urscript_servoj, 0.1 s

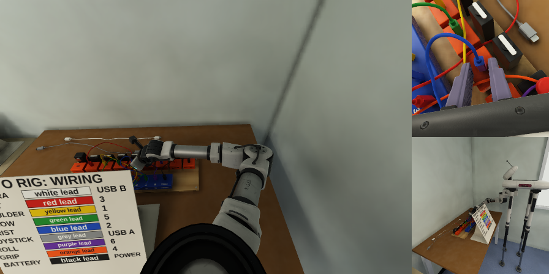R joints 37 74 -103 114 -123 41 19, 691 315 864, 27 66 -70, 92 -38 0, 22. Torso joints 690. Base. Camera 250 -3 1482, 69 -3 -72, -4 -100 0
servoj([0.6384, 1.2967, -1.7990, 1.9903, -2.1494, 0.7187, 0.3363])
rq_move(205)
set_torso([0.690])
set_base([0.000, 0.000, 0.0000])

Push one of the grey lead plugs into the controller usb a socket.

servoj([0.6628, 1.3135, -1.7921, 2.0188, -2.1309, 0.7261, 0.3325])
